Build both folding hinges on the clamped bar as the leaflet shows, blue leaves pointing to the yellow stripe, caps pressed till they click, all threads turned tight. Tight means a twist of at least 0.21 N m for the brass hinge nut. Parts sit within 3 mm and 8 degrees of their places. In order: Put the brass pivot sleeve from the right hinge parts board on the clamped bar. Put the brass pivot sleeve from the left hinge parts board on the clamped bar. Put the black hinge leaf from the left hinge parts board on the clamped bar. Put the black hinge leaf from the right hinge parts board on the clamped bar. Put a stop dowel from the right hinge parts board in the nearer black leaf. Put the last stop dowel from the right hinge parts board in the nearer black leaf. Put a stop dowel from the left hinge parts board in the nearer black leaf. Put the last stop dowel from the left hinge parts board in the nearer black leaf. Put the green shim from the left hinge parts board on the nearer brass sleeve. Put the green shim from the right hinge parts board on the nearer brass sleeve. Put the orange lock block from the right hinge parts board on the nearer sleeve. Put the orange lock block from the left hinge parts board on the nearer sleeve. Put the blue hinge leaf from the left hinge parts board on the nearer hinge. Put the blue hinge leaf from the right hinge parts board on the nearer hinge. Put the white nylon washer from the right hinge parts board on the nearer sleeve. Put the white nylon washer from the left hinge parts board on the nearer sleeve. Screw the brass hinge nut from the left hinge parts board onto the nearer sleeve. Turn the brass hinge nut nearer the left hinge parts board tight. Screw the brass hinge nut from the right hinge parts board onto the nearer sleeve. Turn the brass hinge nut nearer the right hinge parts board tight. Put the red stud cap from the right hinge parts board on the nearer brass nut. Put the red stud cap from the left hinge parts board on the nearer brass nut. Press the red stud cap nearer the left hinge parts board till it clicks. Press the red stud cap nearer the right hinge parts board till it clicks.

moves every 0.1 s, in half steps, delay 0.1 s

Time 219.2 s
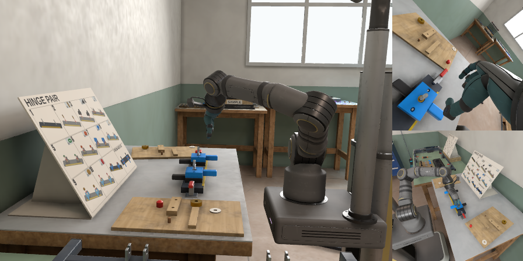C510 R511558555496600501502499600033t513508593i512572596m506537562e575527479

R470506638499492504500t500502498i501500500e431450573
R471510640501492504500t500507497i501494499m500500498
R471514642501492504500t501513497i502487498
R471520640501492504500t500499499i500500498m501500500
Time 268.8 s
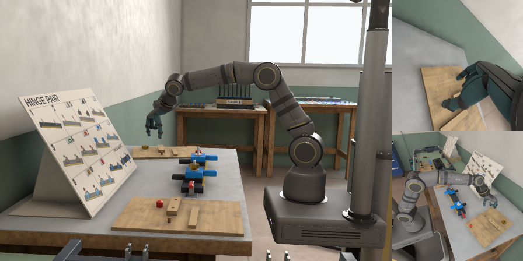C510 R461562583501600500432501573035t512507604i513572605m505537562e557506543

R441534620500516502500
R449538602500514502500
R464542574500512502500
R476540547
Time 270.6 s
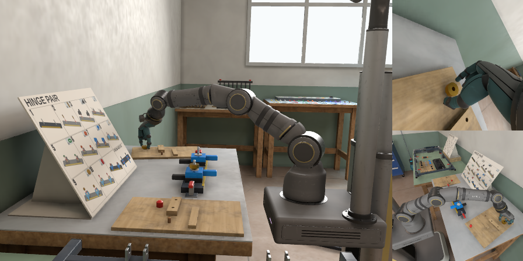C510 R449578607501600500441500581027t513512605i513566606m505537562e539528556

Rt500504500i500494500
R500500500t500504500i500494500
Rt500504500i500494500
Rt500504500i500494500
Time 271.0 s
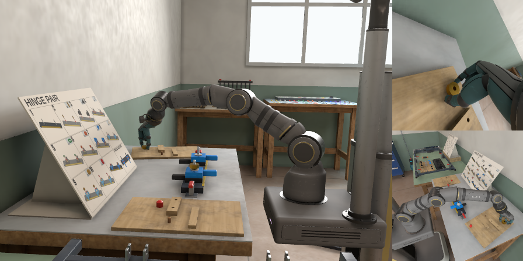C510 R449578607501600500441500581019t513516605i513560606m505537562e539528556

Rt500504500i500494500
Rt500505500i500494500
Rt500501500i500497500
R500498500t500504499i501495498
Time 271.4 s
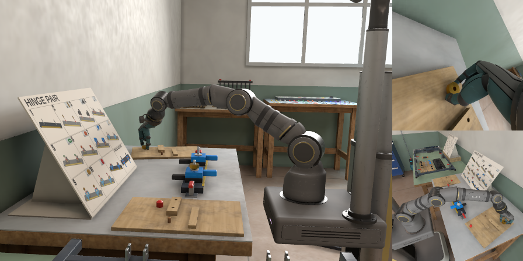C510 R449578607501600500441500581014t513519605i513555606m505537562e539528556

R500492500t501509498i502491497m500500497
R502484498t501512497i502489496
R506462492500496502500
R516444482500492502500t501512497i501489497m500500497
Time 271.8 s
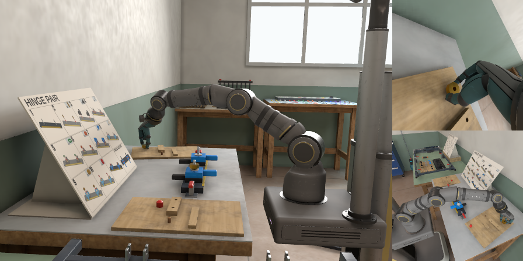C510 R449577607501600500441500581013t513520604i513553605m505537560e539528556

R539428456500488500500
R565426426498486500500m500500497
R588436400500484500500
R599450387500482500500
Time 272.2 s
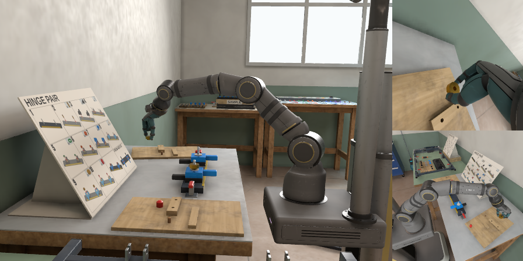C510 R456566599500600500436500577012t513521604i513554605m505537557e546517553

R604464382500482498500m500500498
R606472379498482498500
R607480377498482498500
R607484377500482498500m500500498
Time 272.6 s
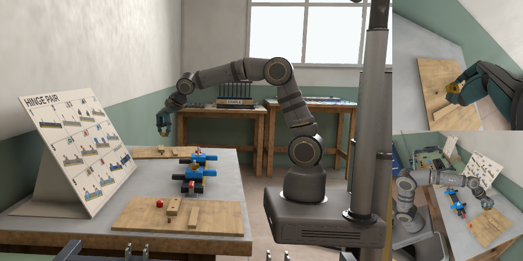C510 R473559580499600500428499570012t513521604i513554605m505537555e565502542

R607490377500482498500
R604494380499482496500
R596498390499484496500e609500446
R582502403497486497500
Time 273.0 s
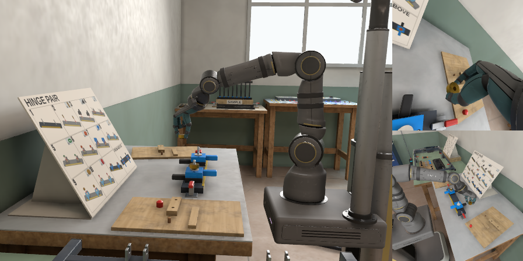C510 R490558559499600501421499562012t513521604i513554605m506537553e586497531

R565508426500488498500
R549512444
R531512466500494498500
R516512482
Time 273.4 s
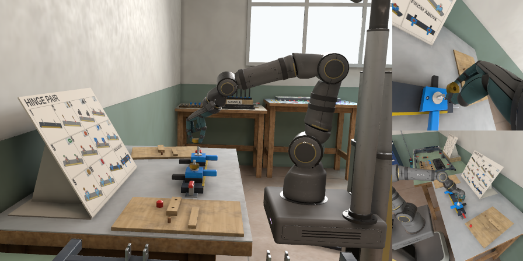C510 R501559547500600501418499557012t513521604i513554605m506537553e600498525

R506508492
hold
hold
hold
hold
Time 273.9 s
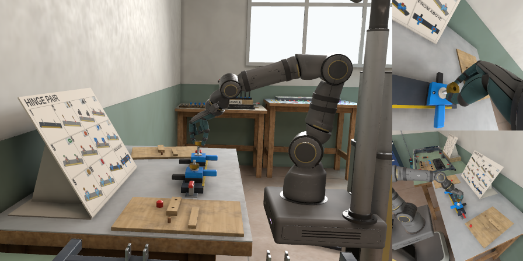C510 R503560545500600500417500556012t513521604i513554605m506537553e602499524

hold
R498502502502500502500
R498506502
R498512500
R498514500
R498516500
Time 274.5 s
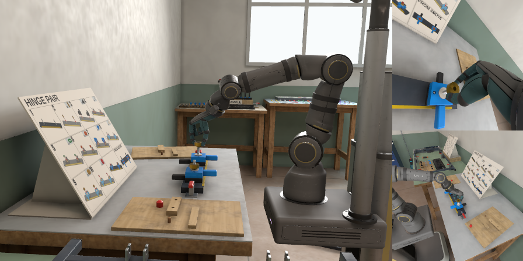C510 R503561545500600501417499556012t513521604i513554605m506537553e602499524

R500514502
R500514502
R500514502
R498516500
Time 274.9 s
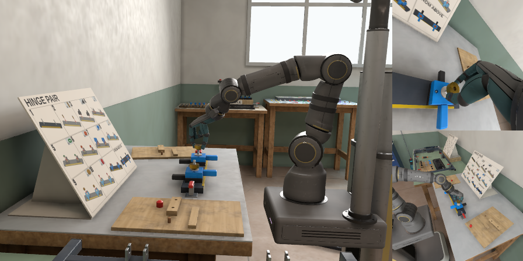C510 R503564545500600501417499556012t513521604i513554606m506537553e602499524

R498516500
R498514500
hold
R500504500
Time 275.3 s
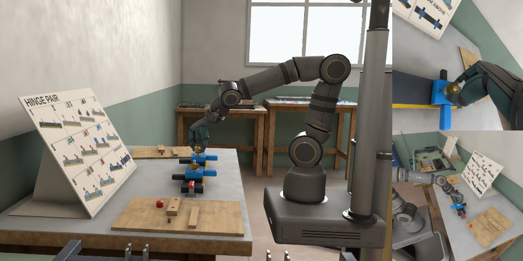C510 R503567545500600501417499556012t513521604i513554606m506537553e601498524

R500502500t500510498i502488496m500501499
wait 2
R500502502500524500500
R500502502498552500500
R500502500498588500500
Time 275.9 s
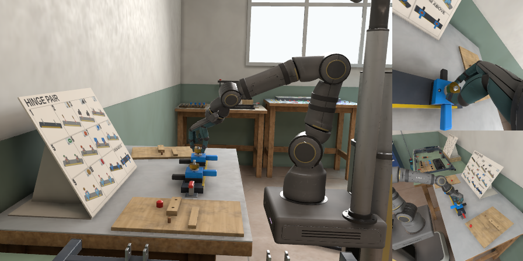C510 R503567545500600501418499558013t513521604i513554605m506538552e601498524

R500502500498612500500
R498502500500628500500
R498500500500630502500
R498500500502618502500
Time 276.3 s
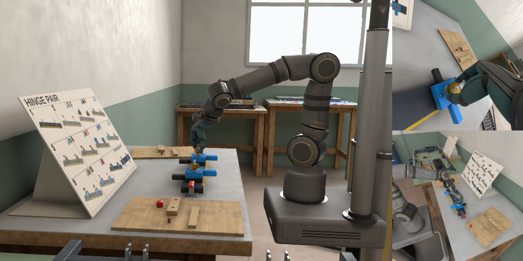C510 R503567545500600500461500592012t511521604i513555605m506538552e590497525

R500500500502596502500
R500502500502562500500
Rt504510498
R500502500500512500500
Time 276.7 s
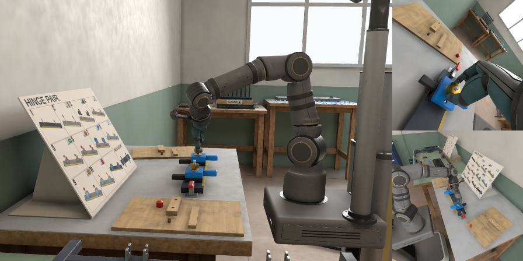C510 R503567545499600501518499598013t511521604i513555605m506538552e574498534

hold
hold
R498500498
hold
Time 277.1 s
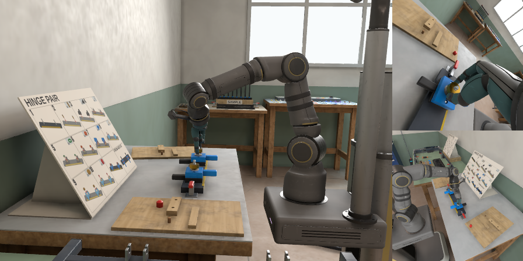C510 R503567545499600501524499597013t512521604i513555605m506538552e573499535

hold
R497502497498484498500t502505499i501494499
R499502494498468498500t500499500i500499500
R498502492498456498500i500501500
R500500490498452500500t499497500i500500499
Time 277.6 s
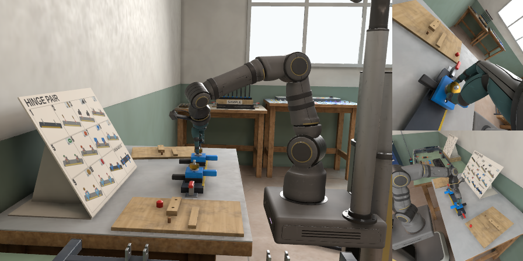C510 R503567545500600501514499599014t512521604i513557606m506538552e574498534

R502500489498452500500t500497500i501500499
R504498489500450500500t500496500i501499499
R506498488500450500500t500492500i501505499m500499504
R506498488500450500500t501487500i501511499m500498506
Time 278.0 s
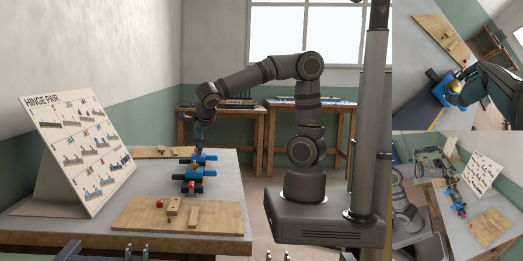C510 R503567543500600500487500599020t512518604i512563606m506538552e582497529

R508498488500450500500t500486500i501515499m500499507
R510500490500450500500i501513499m500500505
R523500495500452500500t500495500i500507500m500500504
R534500496498452500500i500499500
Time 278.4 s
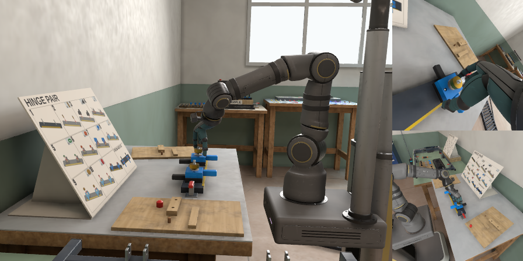C510 R505567541500600500459500591041t512504604i513579604m506537560e592497523

R540498497498452502500m500500502
R537498492500450502500i500496501
R530500487500450500500i500495501
R520500481500452500500i500492501
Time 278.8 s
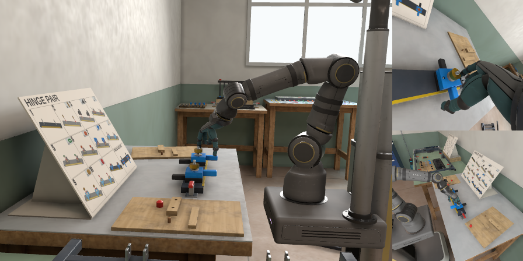C510 R511567541499600500436500577044t512503604i512583604m505536562e605500519

R508500480500452500500i502489502
R496500481500450500500i504489502
R478500485500448500500i504491502
R471502500500448498500i503499501
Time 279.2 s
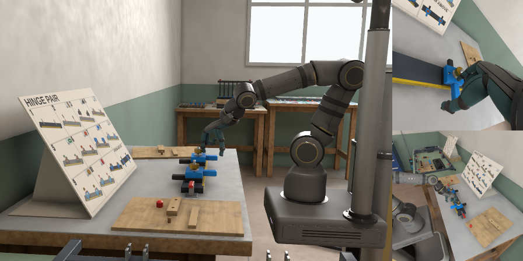C510 R513567538499600500417499556037t512503604i511569606m505536562e613502521

R473502516500450498500i502503500
R476502528500450498500i501505500
R482500539500452500500i500508499
R488500548500452500500i499510499
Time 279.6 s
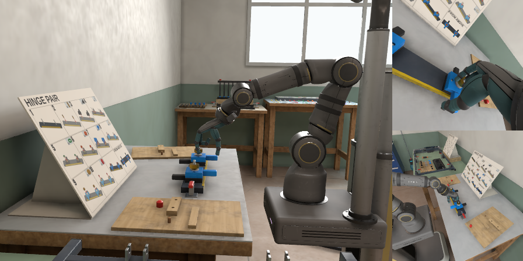C510 R509567539500600500405500530035t512503604i515566606m505536562e611501528

R499500551500452500500i499511499
R512502551502452500500i497507499
R522502540502452500500
R528502531502454500500i497498500
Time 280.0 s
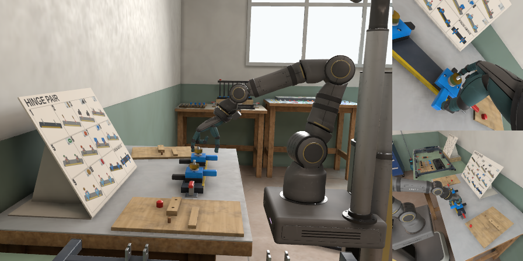C510 R509567547500600500400500502043t512503604i515582605m505536562e610501536

R528500516500452500500i497495501
R526500504500452498500i498491501
R519500494500450498500i500488502
R511502483500450498500i503487502
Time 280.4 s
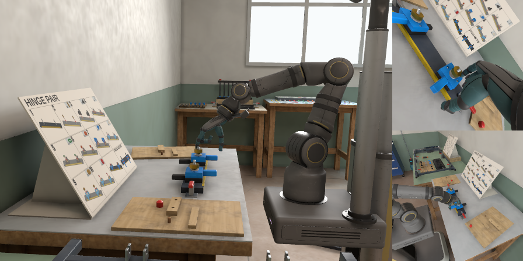C510 R513567551499600500403499477045t512503604i509584603m505536562e613503544

R500502473500446498500i504487502
R490502465502444498500i504487502
R479504464501442496500i504494501
R463504490502446498500i503505501
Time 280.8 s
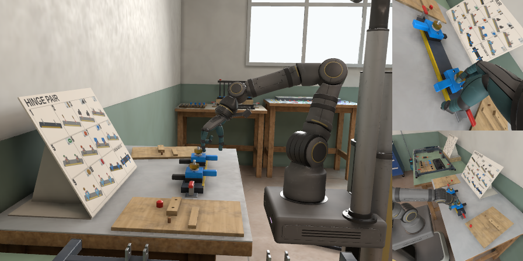C510 R513567548499600500413499451034t512503604i512564605m506536562e611503551

R457502510502448498500i501509501
R456502522502450500500i500513500
R460500534502452500500i498514499e421498524
R467498544502452502500i496510498e432508534
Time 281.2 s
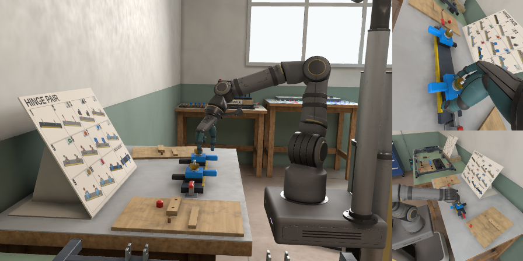C510 R508567548500600499431500427039t512503604i518574606m506536562e599502555

R481498543502452500500i496503499
R495500540502452500500i496499500
R506500534502452500500i497495501
R514500526500452500500i499491502
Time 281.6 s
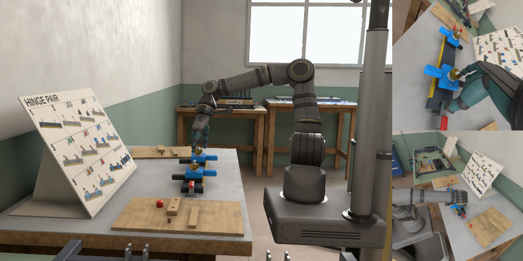C510 R504567554500600500454500411045t512503604i512585603m506536562e589504562

R519500512500456500500i502488502
R524500497502460498500i504486503
R528500479502470498500i504486502
R534500468i505485502
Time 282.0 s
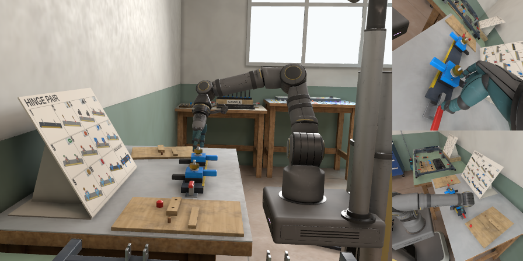C510 R503567557498600500472499404044t512503604i508583604m506536562e586508568

R532502460i506485502
R508496498500500500500t500499500i506488502 B500500500
R509496502500498500500i506491501
Ri507492501
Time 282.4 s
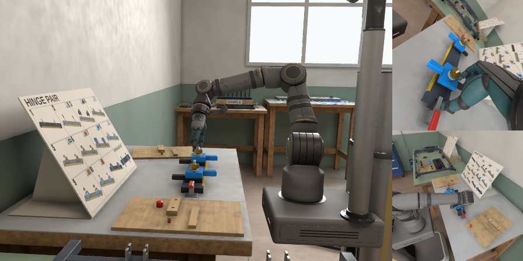C510 R503567556498600499470498405040t512503604i510574605m506536562e586507568

Ri506497501
Ri504503501
Ri502507500
Ri502509500
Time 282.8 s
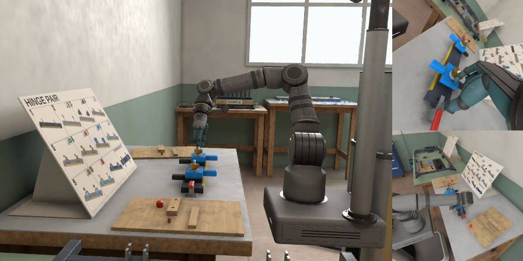C510 R504567556497600499472498404036t512502604i516565606m506536562e586508569

R502500498i502511500
Ri500513499
Ri500515499
Ri499516498
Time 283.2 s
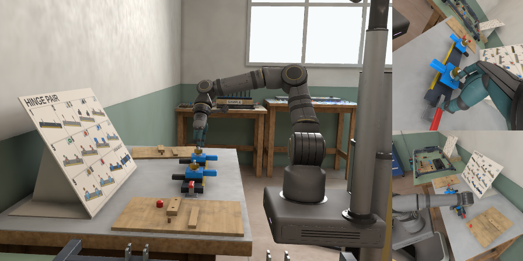C510 R504567557497600499473498404037t512502604i516567606m506536562e585508569

Ri500518498
Ri500519498
Ri499520497
Ri498522497
Ri498522496
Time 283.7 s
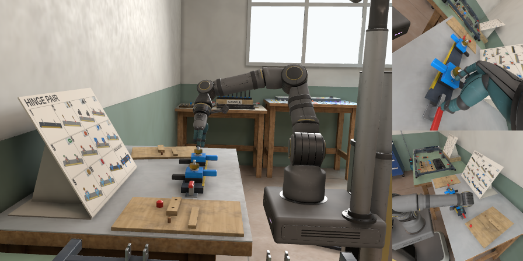C510 R504567557497600499473498404038t512502604i515569606m506536562e585508569

Ri498523495
Ri499523494
Ri500524494
hold
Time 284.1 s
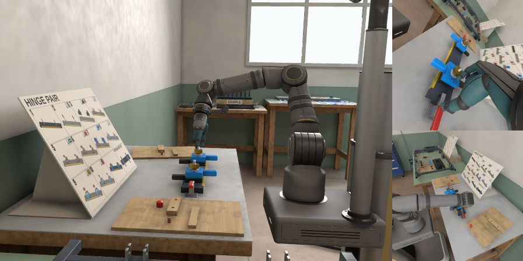C510 R504567557497600499473498404040t512502604i511573605m506536562e585508569

Ri503522495
Ri504520495
Ri505515496
Ri506505499
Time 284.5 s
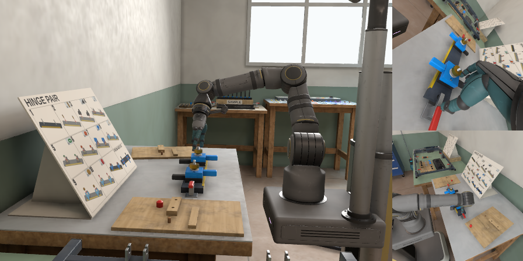C510 R503567557497600499472498404049t512502604i509590602m506536562e585508569

Ri506496502
Ri503490504
R497498503t500503501i500485506
R494500508502496498500t500507500i499480506m500500499
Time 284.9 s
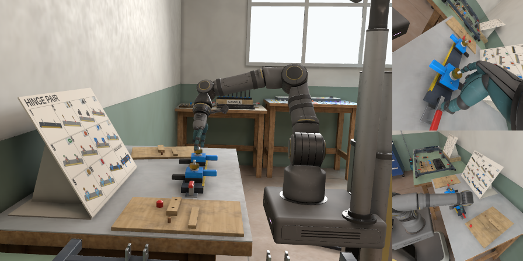C510 R504567556497600499473498404052t512502604i514596600m506536562e585508569

R486502509503494497500i499479506m500500497
R479504507503492497500t501506500i500480505
R477506497503492495500t500505500i501480504m500500497
R479504480503490495500t500494500i502490501m500500503
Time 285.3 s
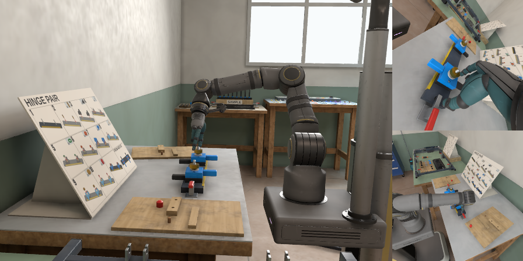C510 R502566556498600499475499403040t513509605i511585604m506537560e583509570

R486500464503490497500i502497500
R498500453i500502499
R509500451
R519500457e517480476
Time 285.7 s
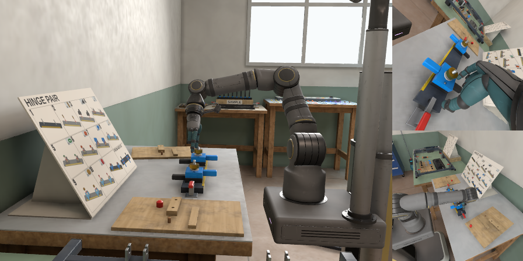C510 R499567552500600501480500402039t513504605i513574606m506536562e579510571

R523500466i500501500
R520500479
R514500489
hold
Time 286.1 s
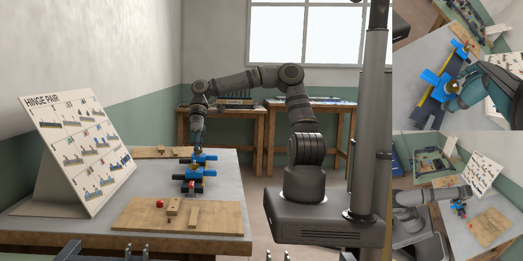C510 R503567546500600501481501402041t513503605i513576605m506537563e582507567

hold
hold
R498502498t500502500i500498500
R496504499t500504500i500495500
Rt500504500i500495500
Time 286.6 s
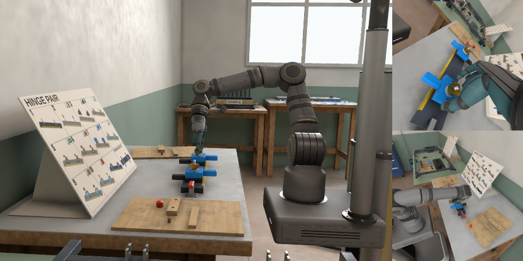C510 R504567545500600501481501402041t513503605i513575605m506537563e582507566

Rt500504500i500495500
R498500500t500504500i500495500
Ri500495500
Rt500503500i500495500
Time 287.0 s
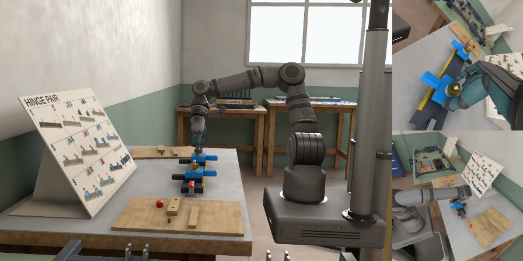C510 R503568545500600501481501402033t513507605i513569605m506537563e582507567

Rt500504500i500495500
Rt500504500i500495500
Rt500504500i500495500
Rt500504500i500495500
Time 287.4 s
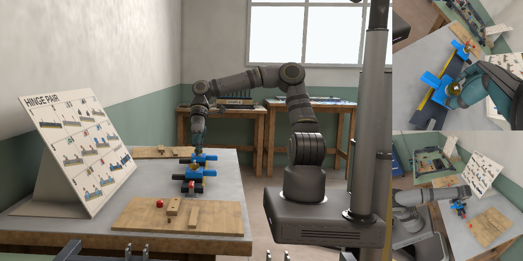C510 R503568545500600501481501402026t513511605i513563605m506537563e582507567

Rt500504500i500495500
Rt500504500i500495500
R498500500500504498500t500505500i500495500
R498500500500524500500t500505500i500495500
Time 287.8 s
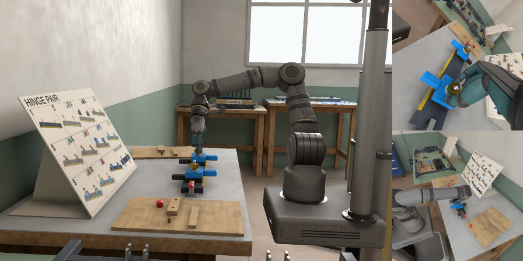C510 R503568545500600501481501402019t513516605i513558605m506537563e582507567

R498498500500552500500t500505500i500500499
R500498502500584502500t500505500i500501500
R500500502500608500500t500507499i501490498m500500499
R500502502498622500500t502521493i504474491m500500497
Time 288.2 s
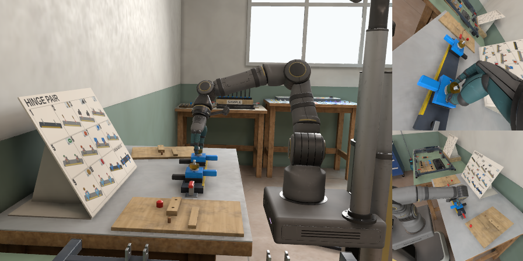C510 R503567545500600501458501409015t513520605i513558605m506537563e587504561

R500504500498628500500t504533485i507463481
R501502504498628500500t506537481i508462477m500500497
R501502504500628502500t506537481i508462477m500500497
R500502502500628502500
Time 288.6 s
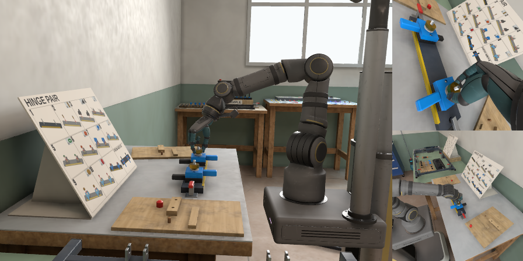C510 R503567544500600500409500458010t512523604i513555605m506537560e600500548

R500502502500628502500t506535482m500500497
R500502502498630502500
R500502502500630500500
R500502502500630500500m500500498
